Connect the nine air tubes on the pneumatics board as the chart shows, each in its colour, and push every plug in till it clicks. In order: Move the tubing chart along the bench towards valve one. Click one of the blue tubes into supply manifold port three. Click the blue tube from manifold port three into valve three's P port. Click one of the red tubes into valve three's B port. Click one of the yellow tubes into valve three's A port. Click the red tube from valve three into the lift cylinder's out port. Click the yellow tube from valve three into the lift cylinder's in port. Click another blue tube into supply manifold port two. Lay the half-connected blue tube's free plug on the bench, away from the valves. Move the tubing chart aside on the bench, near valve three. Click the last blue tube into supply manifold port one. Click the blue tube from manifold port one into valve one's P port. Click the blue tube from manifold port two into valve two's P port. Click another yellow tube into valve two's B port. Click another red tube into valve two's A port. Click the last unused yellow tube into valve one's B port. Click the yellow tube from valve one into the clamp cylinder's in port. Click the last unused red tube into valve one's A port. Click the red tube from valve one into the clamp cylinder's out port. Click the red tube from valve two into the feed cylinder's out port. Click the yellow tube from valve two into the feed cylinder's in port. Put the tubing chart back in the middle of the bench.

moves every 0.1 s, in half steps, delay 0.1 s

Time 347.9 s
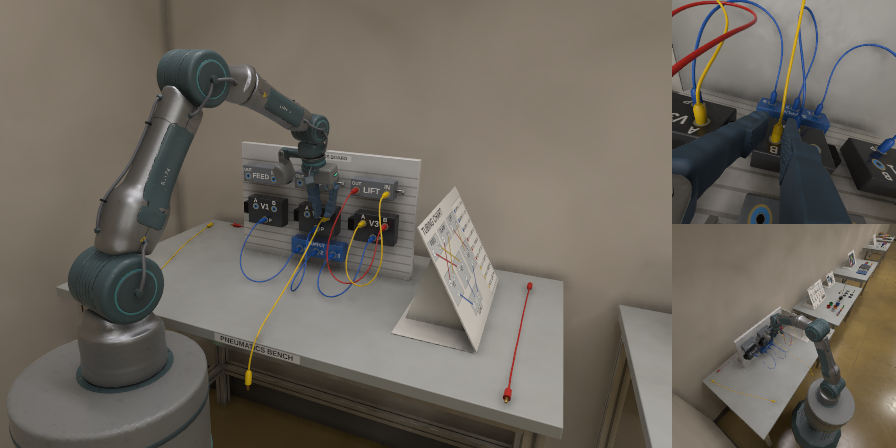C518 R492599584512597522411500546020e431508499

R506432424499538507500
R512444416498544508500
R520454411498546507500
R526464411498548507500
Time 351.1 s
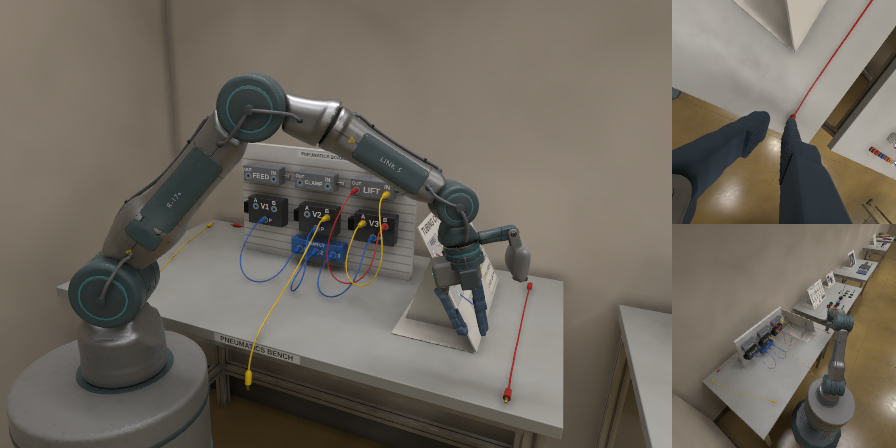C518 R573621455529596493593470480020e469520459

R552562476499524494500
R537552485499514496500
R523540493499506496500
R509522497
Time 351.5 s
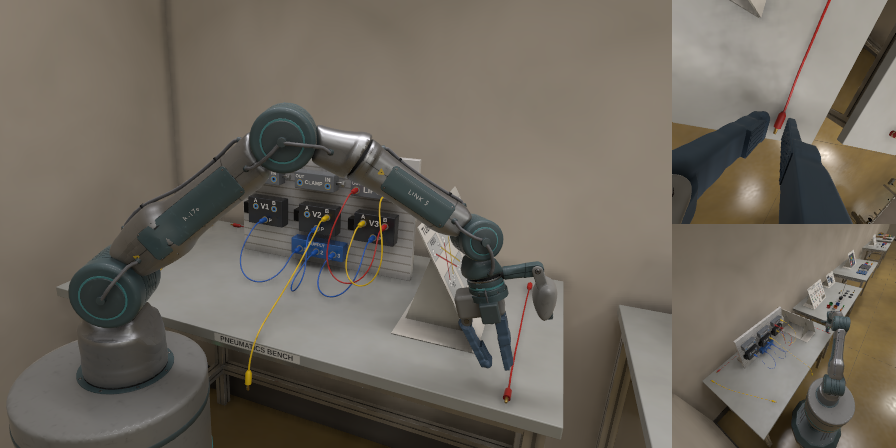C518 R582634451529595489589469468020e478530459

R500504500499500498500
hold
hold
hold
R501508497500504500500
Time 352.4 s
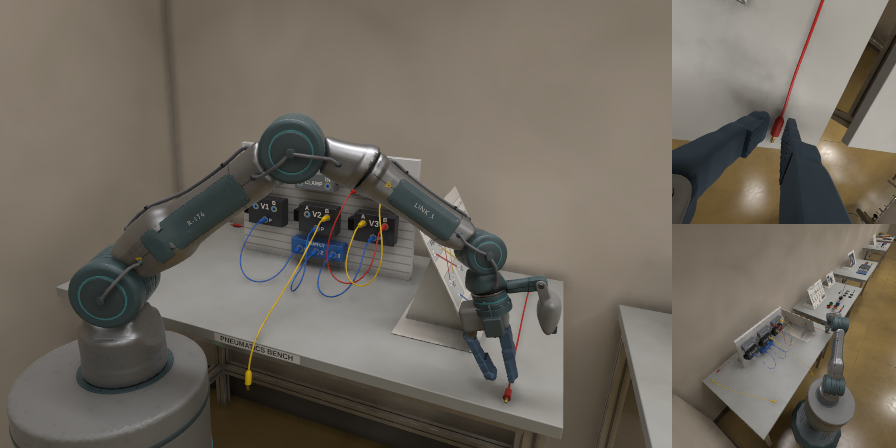C518 R585640450530595488587468463020e482535459

R507522495499508498500
R505512496
R504508498500502500500
R501506497
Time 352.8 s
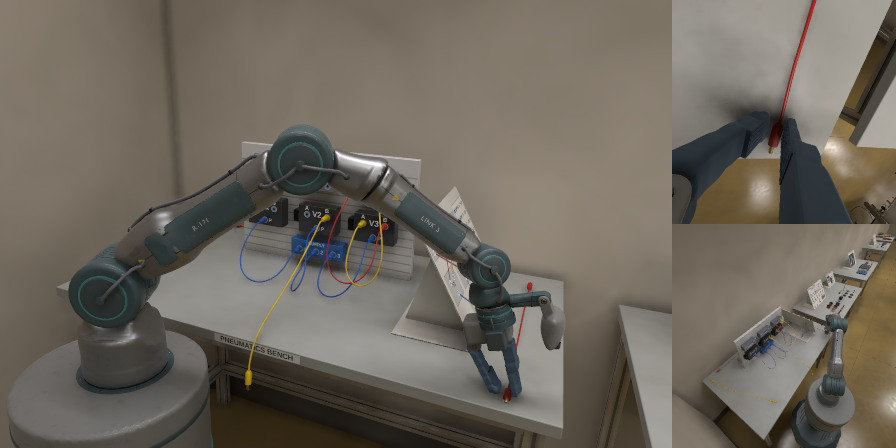C518 R587645449529595486585467459020e485538459

R497504499
R497506499
R497508499
R497508499
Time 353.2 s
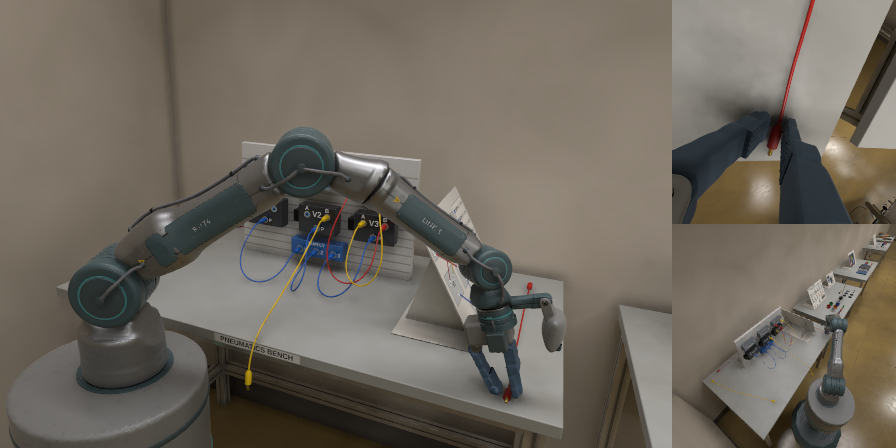C518 R587645449529595486585468459019e485538459

R497510499500500500489
hold
hold
hold
hold
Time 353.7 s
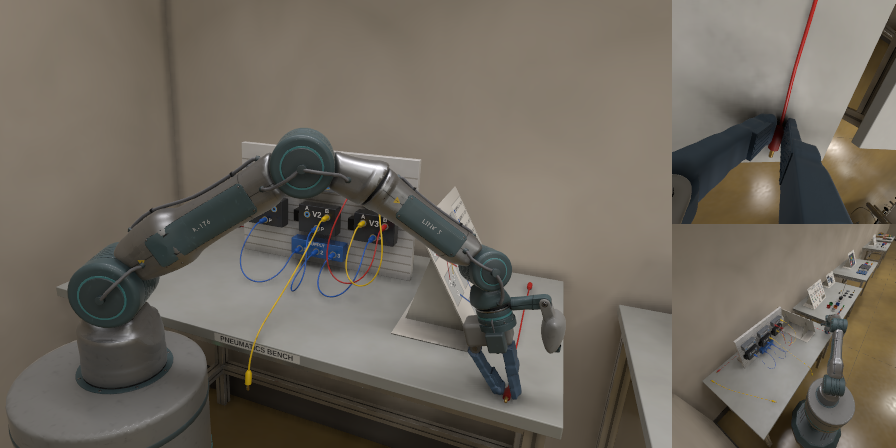C518 R586646449529595486585468459011e485539459

hold
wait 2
R500480496
R497452490
R489420477
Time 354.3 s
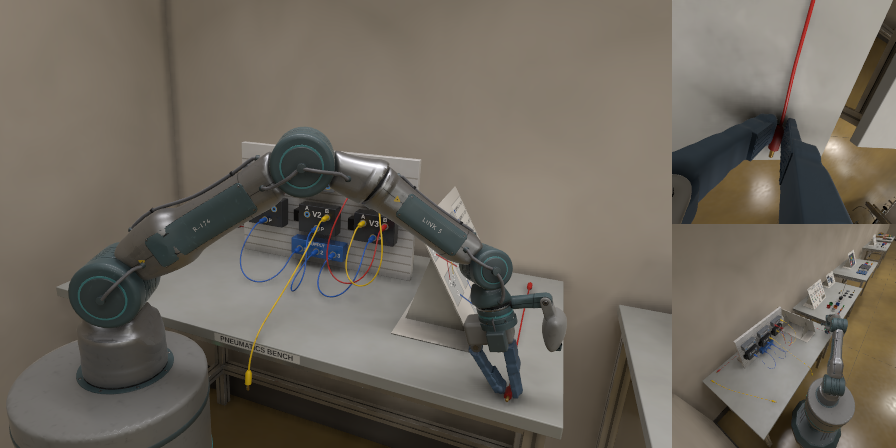C518 R587642448529595486585468459011e484536458

R482404462
R480392450
R480386445500500500500
R477382447499500498500
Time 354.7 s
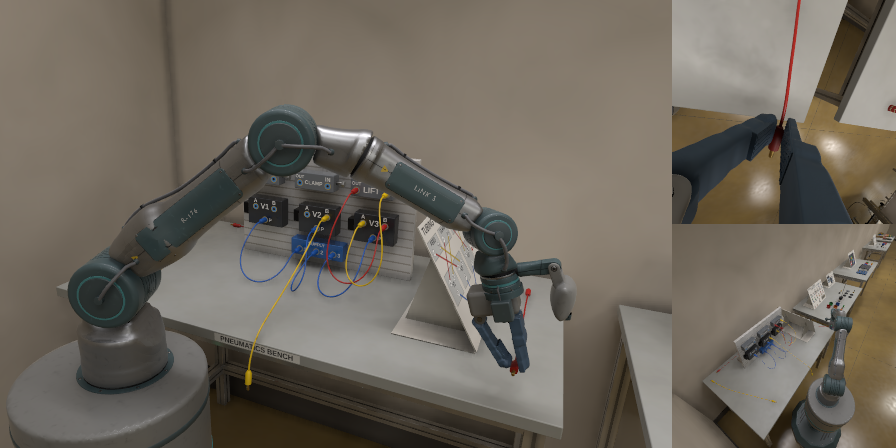C518 R583619438529595486585468459011e475526454

R475380452
R475380457
R474380459
R472378465499500498500
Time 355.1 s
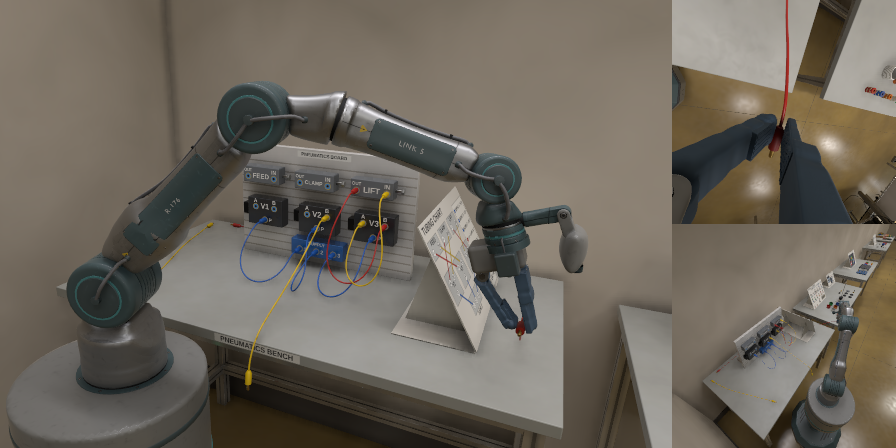C518 R578597430530594486585467459011e467519451

R467376469
R465376477499500498500
R462378485499500498500
R457380498499500498500
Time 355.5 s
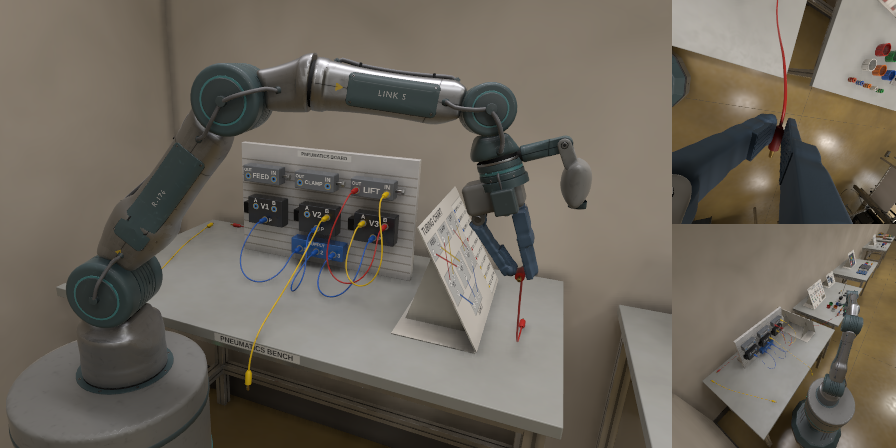C518 R571567424532594486584465460011e457511449

R451382512499500498500
R446388530499496498500
R440396546499492498500
R435412561500482500500
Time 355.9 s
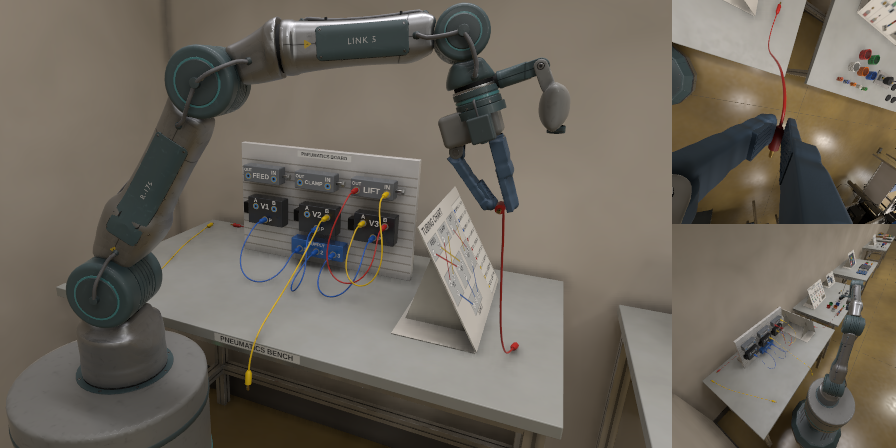C518 R559543430534593486585463462011e446505453

R434426573500472500500
R435442581501468502500
R433452587501466502500
R434464589501462504500
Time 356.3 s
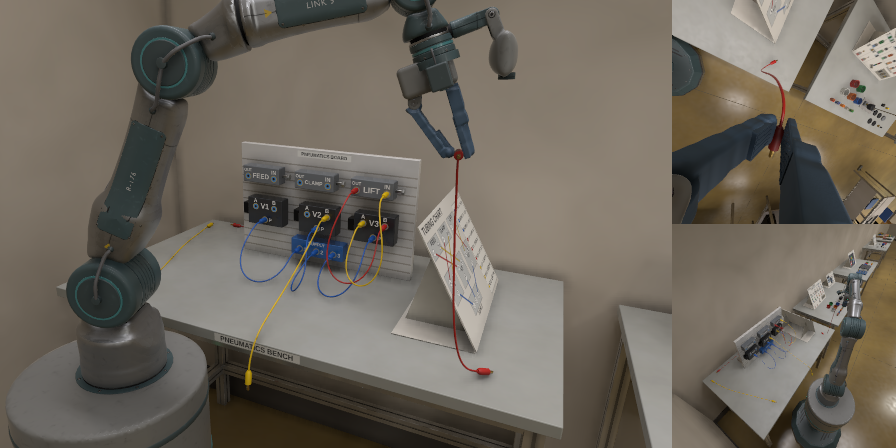C518 R545530447536593493591463483011e432499457

R431472590501460504500
R434480592500460504500
R433484590500458504500
R432488589500456504500
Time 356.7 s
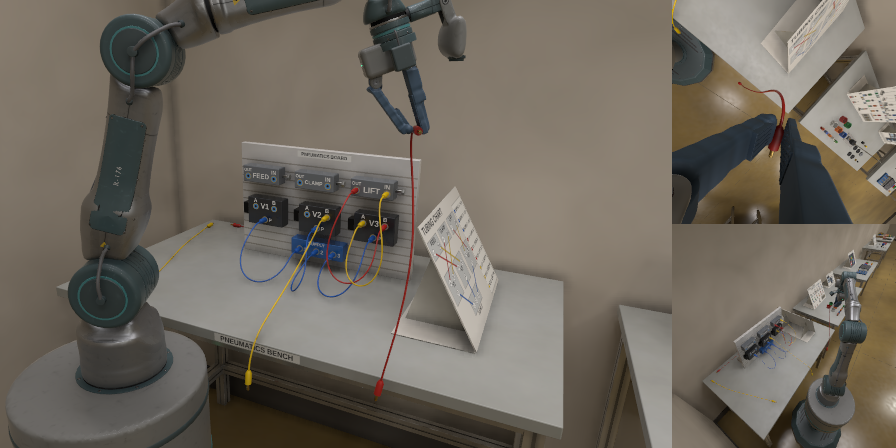C518 R531525467535594503593465512011e420496460

R433492589500456504500
R431496586501456506500
R432498584500456506500
R432500583499456504500
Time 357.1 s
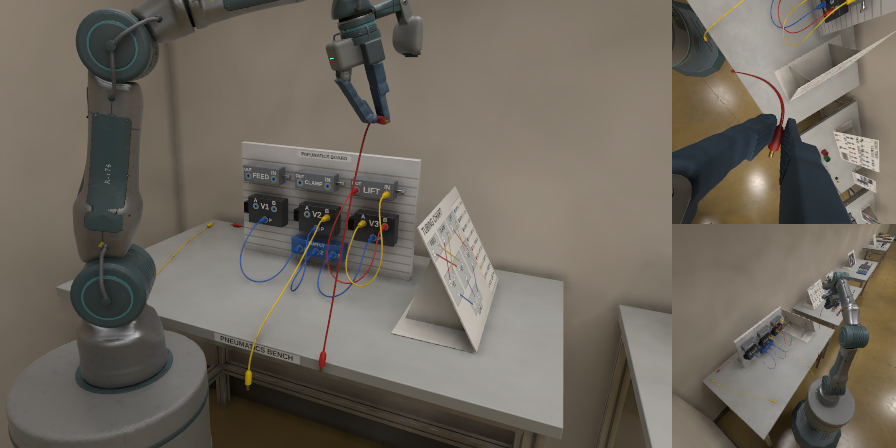C518 R517524486529595512585468542011e411495461

R431502582497454505500
R430504579497454505500
R431506576497454505500
R429508574496452505500
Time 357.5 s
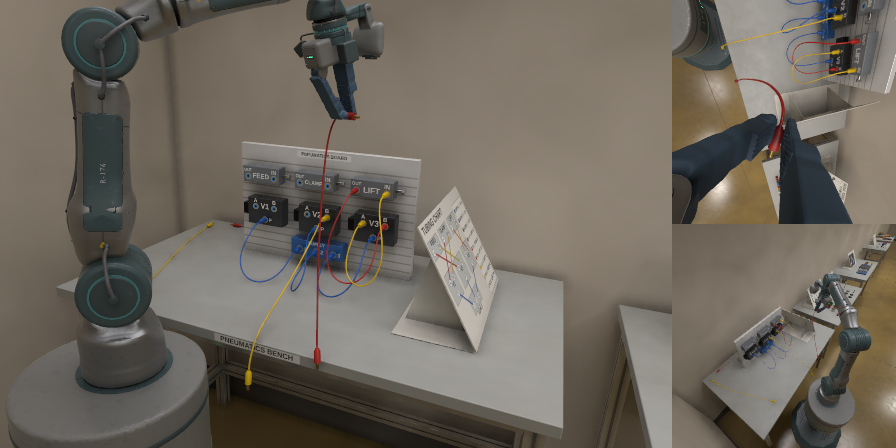C518 R502525503522596517566473570011e405495461

R430510574496452504500
R430512572495452504500
R430514571495452503500
R430518568495452503500
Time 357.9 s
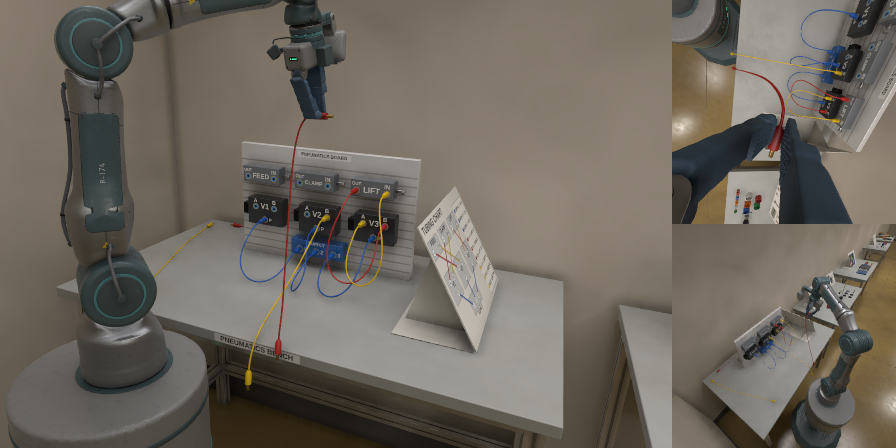C518 R487528519513597519538478590011e403494460

R433520566495452502500
R435524564494450502500
R437528564494450501500
R440534564494450499500
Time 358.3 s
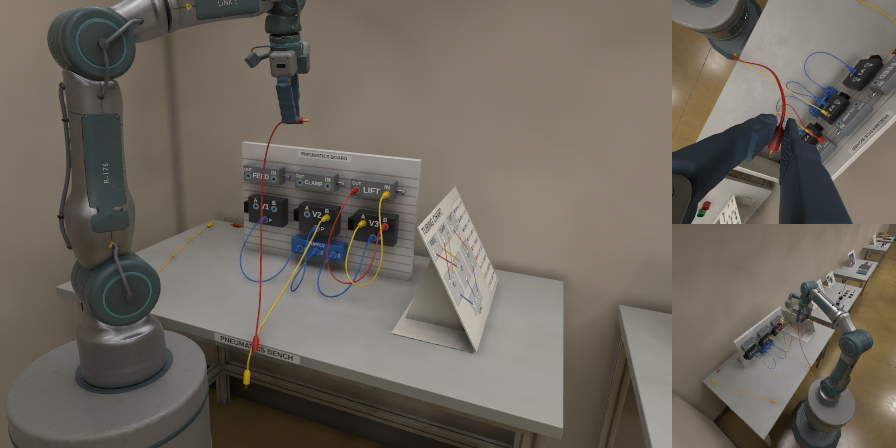C518 R473533533506598517502483599011e403494460

R444542562494450498500
R450550561494452498500
R458556560494452497500
R469566560495452497500
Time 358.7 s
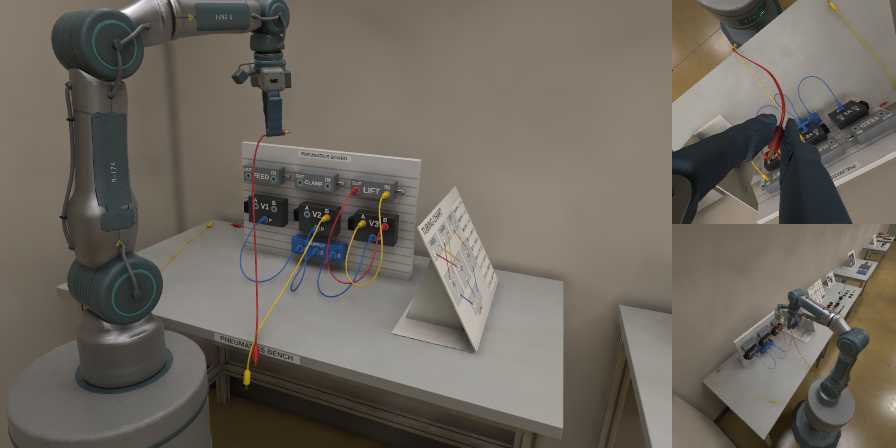C518 R463544546504599513466489593011e405495464

R479576560497454497500
R490582559497456497500
R500586557498458496500
R509592557498460496500
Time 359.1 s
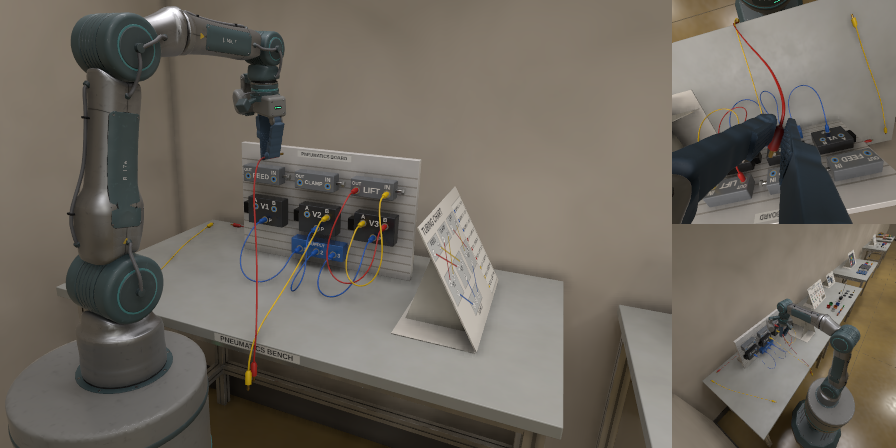C518 R460559558502599510439494579011e408495470

R517596558499464494500
R524600556500466494500
R529600555500468494500
R535600556501472494500
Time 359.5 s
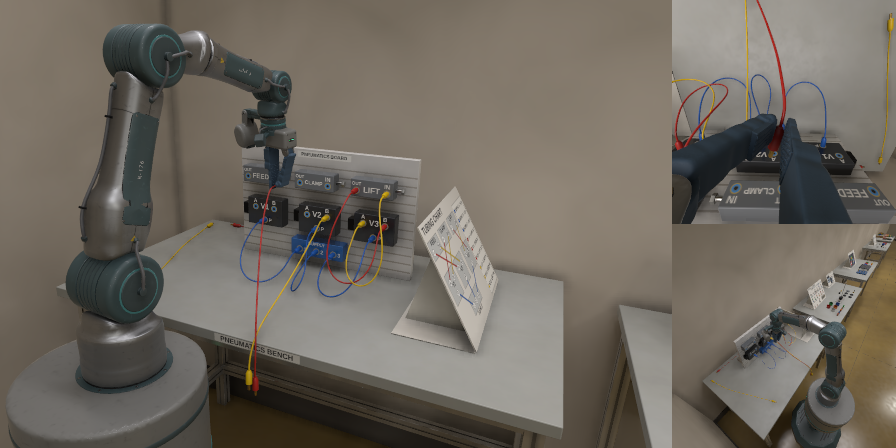C518 R465583572503600509418498557011e417500487

R538598554501476494500
R537588547501480497500
R533576541501482497500
R526556536
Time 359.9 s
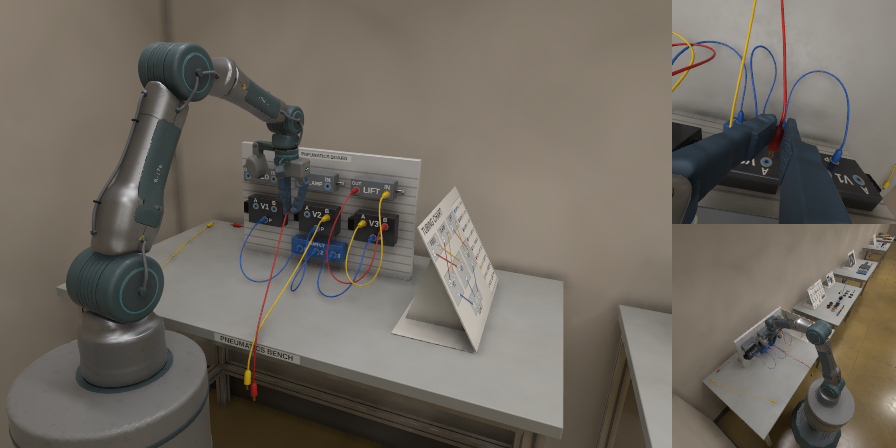C518 R473603583504600508410500543011e426507501

R520536532504496498500
R511516519502498499500
hold
hold
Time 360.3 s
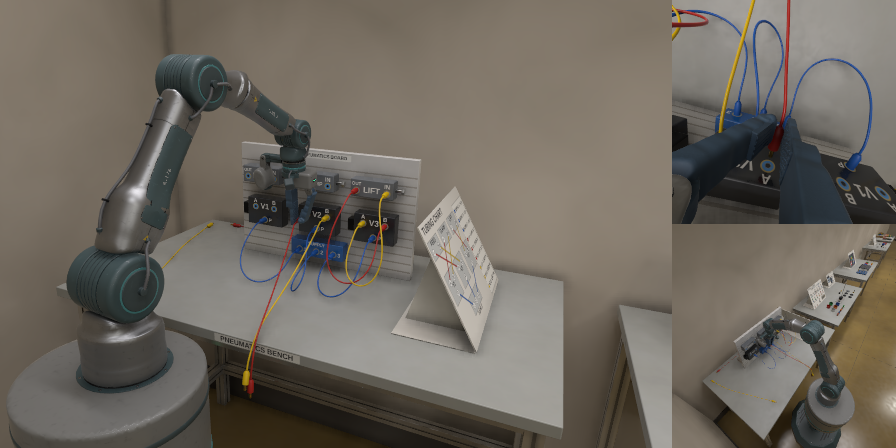C518 R476608588504600509409500541011e429510506

hold
hold
hold
hold
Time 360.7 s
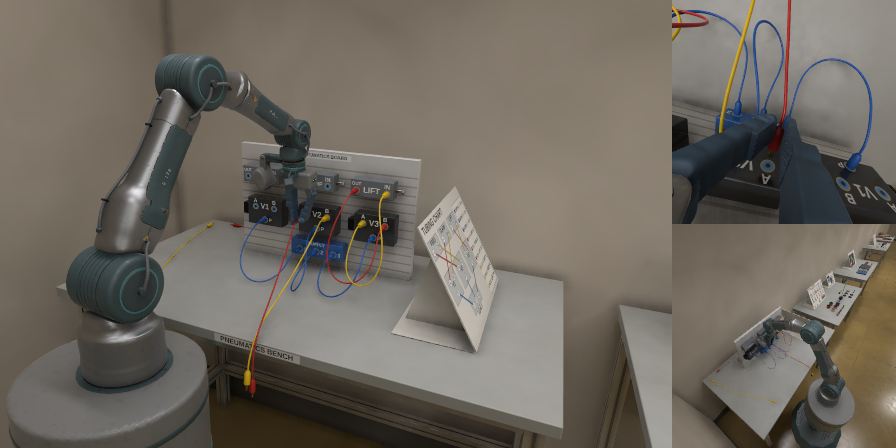C518 R476608588504599509409500541011e429510506

hold
R503498505502498499500
R506500513504498498500
R507500515
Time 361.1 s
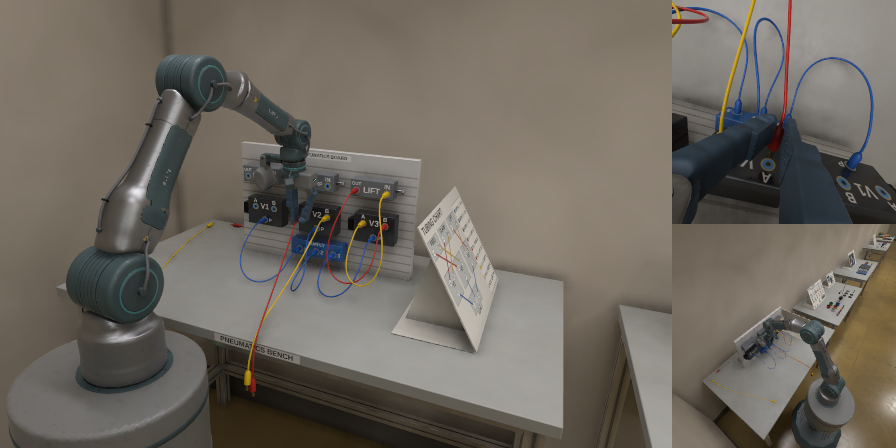C518 R477608589504599510409500541011e429510506

R503496512
R501496508
R502498505
R502498505
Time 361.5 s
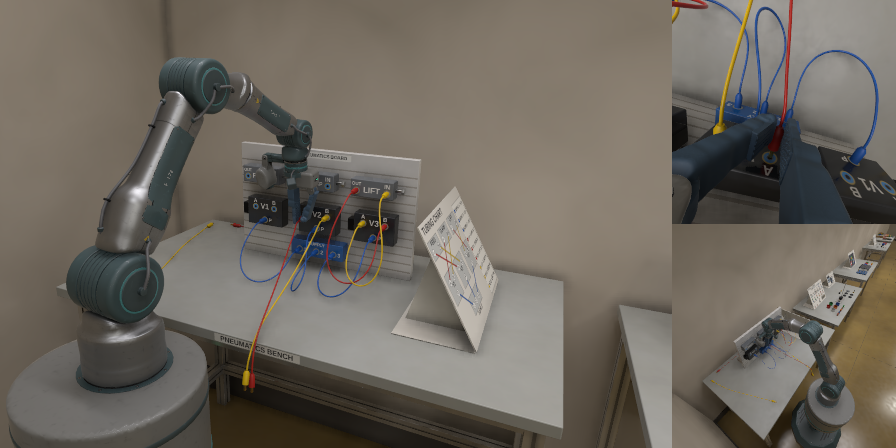C518 R478608592505599511409500540011e430512508

R502496504
hold
hold
R500498500
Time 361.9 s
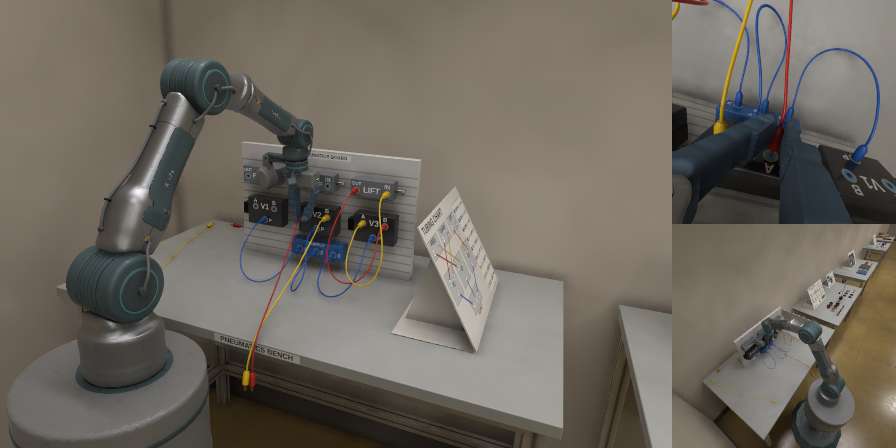C518 R478608592505599511409500541011e430512509

hold
hold
R501496502504500498500
R502494505507500497500
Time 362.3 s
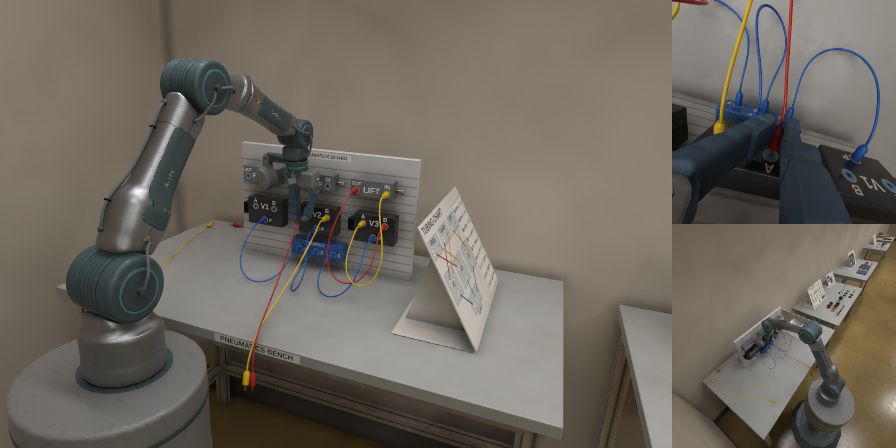C518 R478608592505599511409500541011e430512508

R503492507509500496500
R504490509509500496500
R504490509507500497500
R504492509
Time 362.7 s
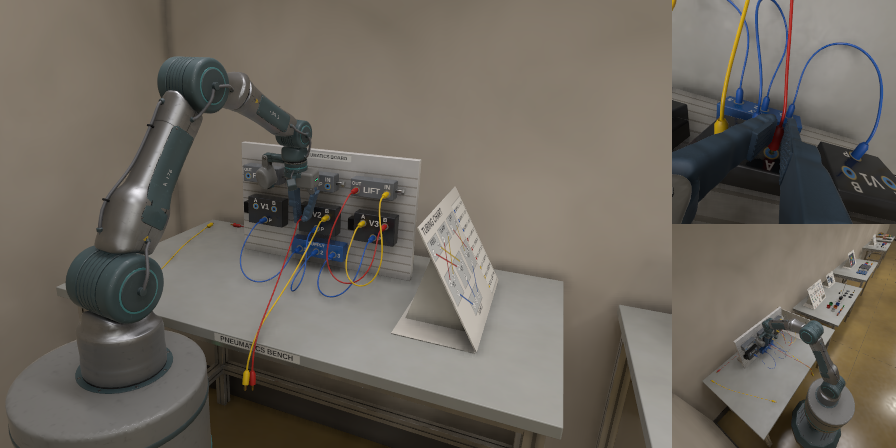C518 R478608593507599515409500541011e429511507

hold
hold
hold
R499498498500500500500
hold
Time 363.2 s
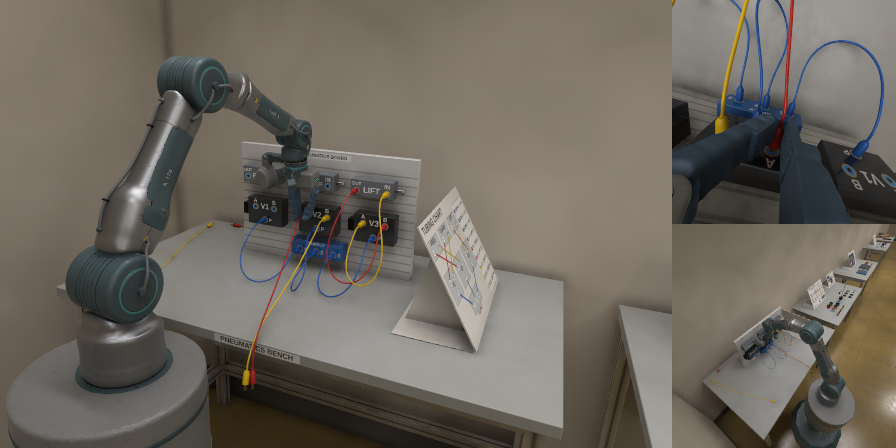C518 R479607594507599516409500541011e429511507

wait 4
R499496498
hold
R499498498500500500510
R499498498500500500507
hold
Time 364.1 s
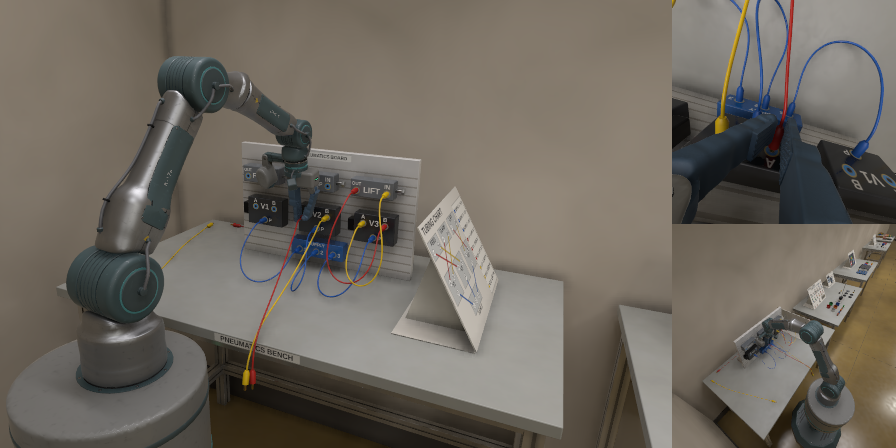C518 R479607594506599515409500541020e429511507

hold
R499498498502500499500
R499506503515500493500
R500514504524500489500
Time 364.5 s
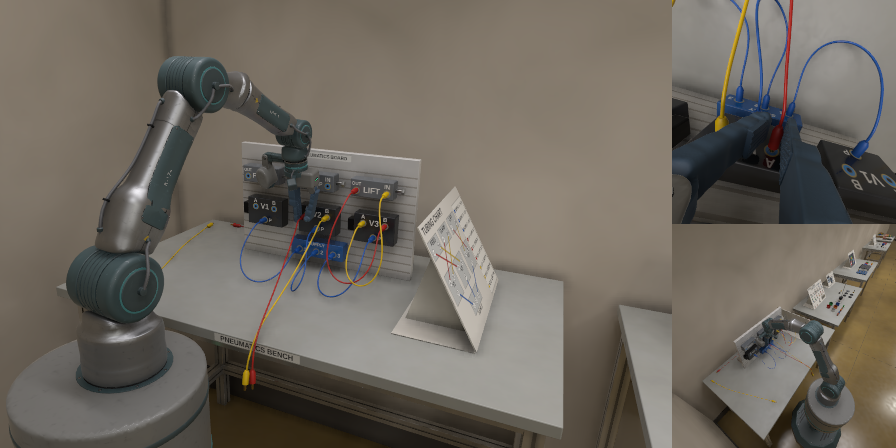C518 R479608594507598517409500540018e429510506

R498514501524502489500
R499512498519502489500
R501506497
R499500498505500498500
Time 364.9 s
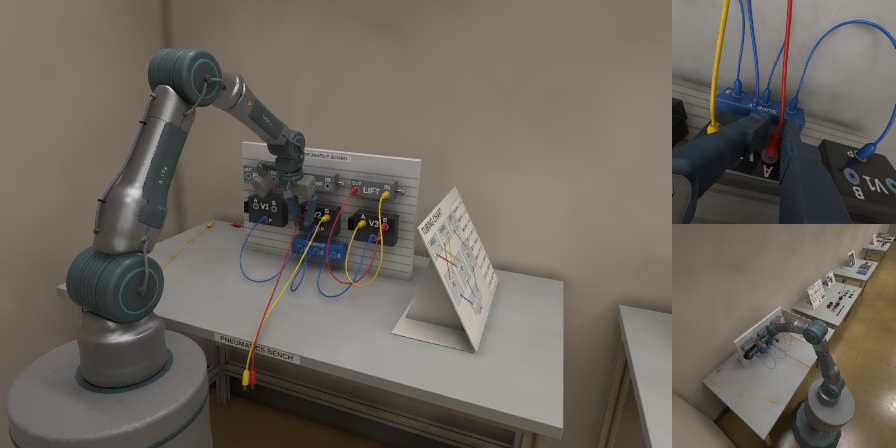C518 R479611594514594531409500541018e426507502

hold
hold
hold
R499498498500500500482
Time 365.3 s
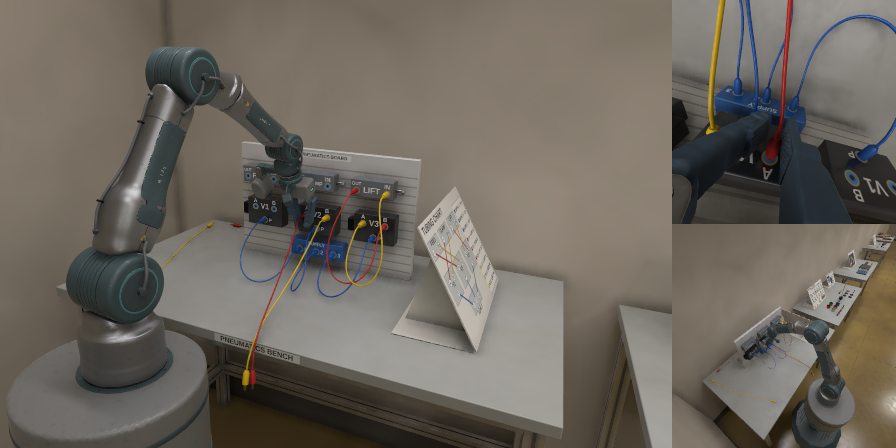C518 R479611594515593533409500541018e426507501

hold
hold
hold
R498496496495500503500
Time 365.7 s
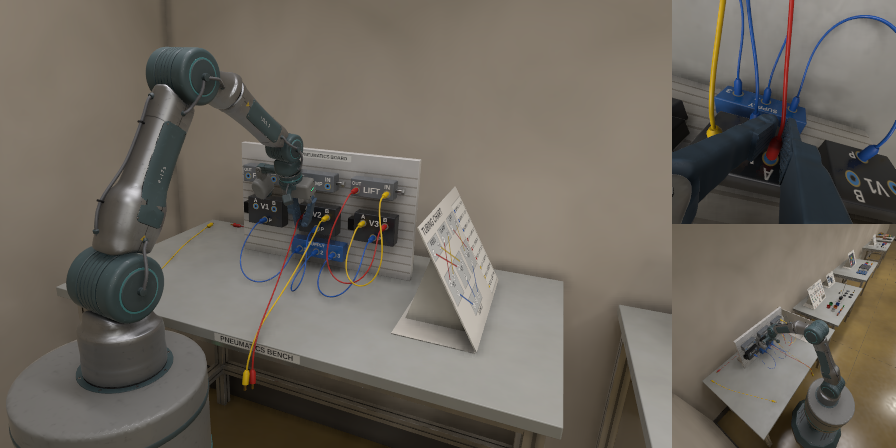C518 R479611594515593533409500541010e426507501

R498492496484500508500
R499492498480500509500
R503494505
R505496511
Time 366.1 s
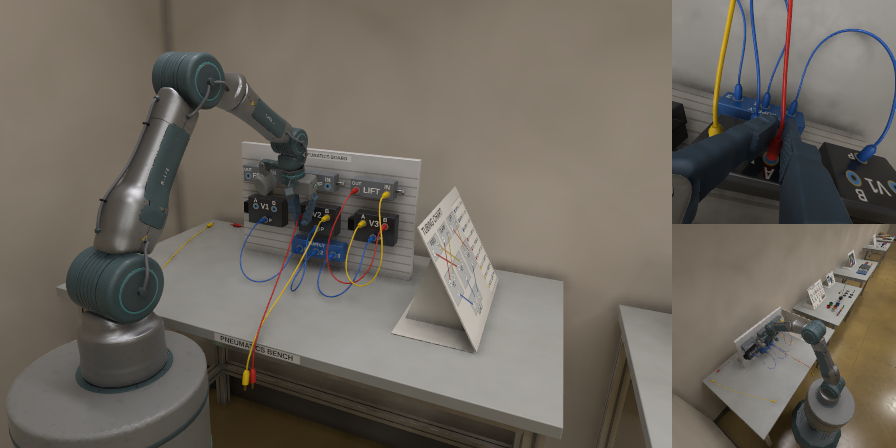C518 R479611594510597523409500542010e428509505

R507496515
R506496517
R507496519
R506494517
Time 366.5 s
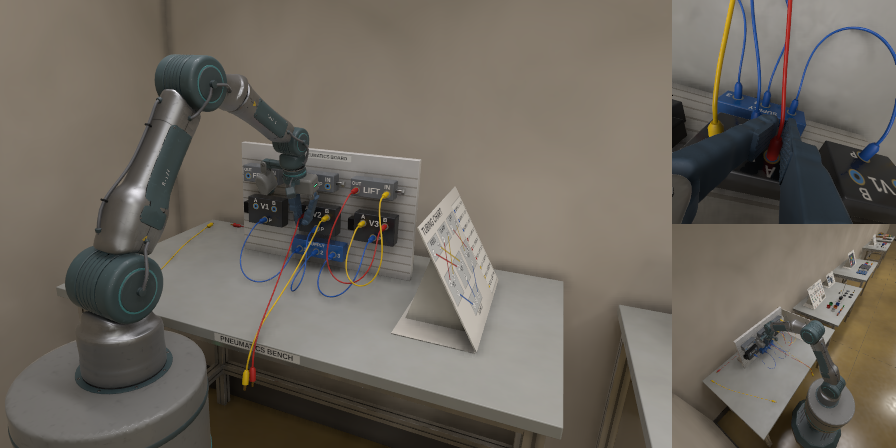C518 R479611595510597522409500542009e429511506

R507492514
hold
R507492514
R505492511
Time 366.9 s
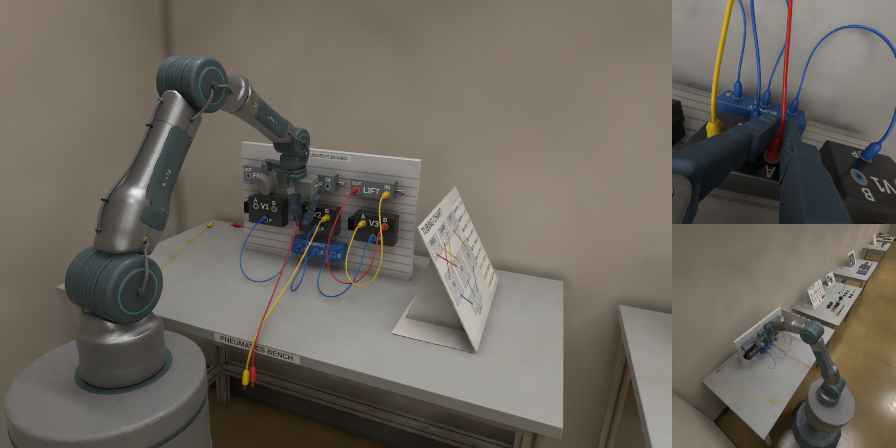C518 R480611595510597522409500542009e429511507

R503492505
R502492504
R501492502
hold
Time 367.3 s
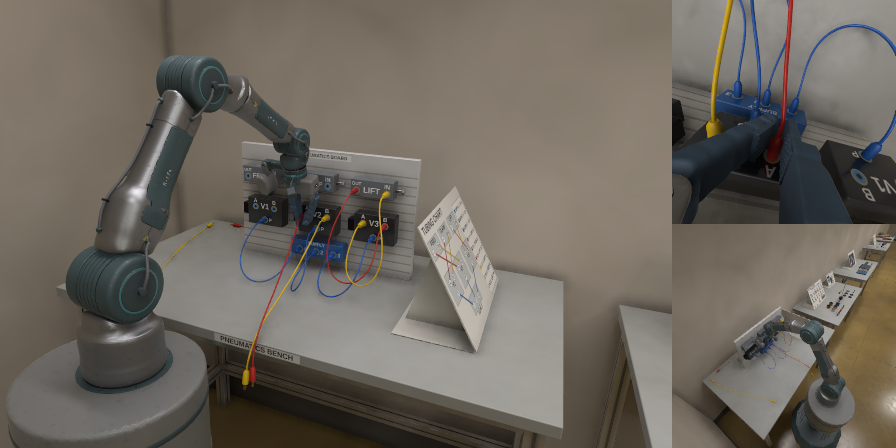C518 R480611596510597523409500542009e429511507

hold
R500490500
R499490498
hold
R499492498502500499511
hold
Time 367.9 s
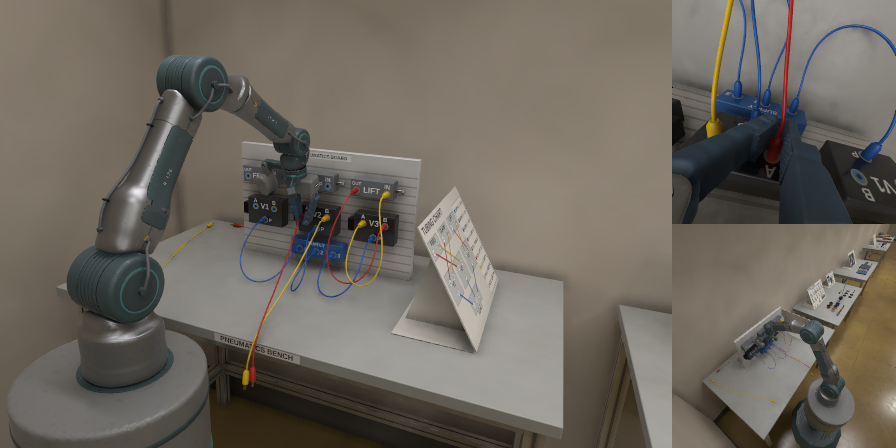C518 R480611596510597523409500542009e429510506

hold
hold
R498494496
R496474491
